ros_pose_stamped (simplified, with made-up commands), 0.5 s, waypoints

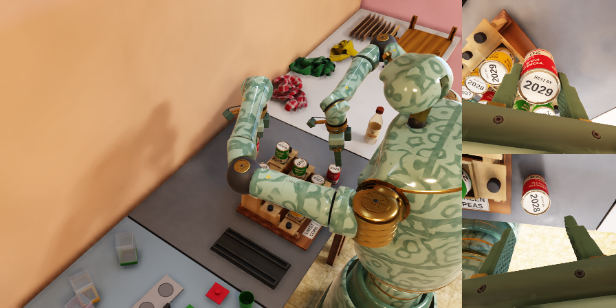R 329 -184 129, -23 -9 -97, 39 -92 0, 65. L 550 29 223, 1 0 -100, 60 -80 1, 44. Base. Camera 38 891 1142, 41 -59 -70, -81 -58 2
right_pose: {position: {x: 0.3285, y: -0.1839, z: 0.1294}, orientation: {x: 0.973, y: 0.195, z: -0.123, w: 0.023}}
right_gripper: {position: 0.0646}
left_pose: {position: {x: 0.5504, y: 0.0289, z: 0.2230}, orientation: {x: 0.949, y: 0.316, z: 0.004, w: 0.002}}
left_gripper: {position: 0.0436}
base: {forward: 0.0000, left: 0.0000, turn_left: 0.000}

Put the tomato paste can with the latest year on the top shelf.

right_pose: {position: {x: 0.3283, y: -0.1839, z: 0.1296}, orientation: {x: 0.973, y: 0.195, z: -0.123, w: 0.023}}
left_pose: {position: {x: 0.4870, y: 0.0003, z: 0.1930}, orientation: {x: 0.927, y: 0.374, z: 0.001, w: -0.003}}
left_gripper: {position: 0.0335}
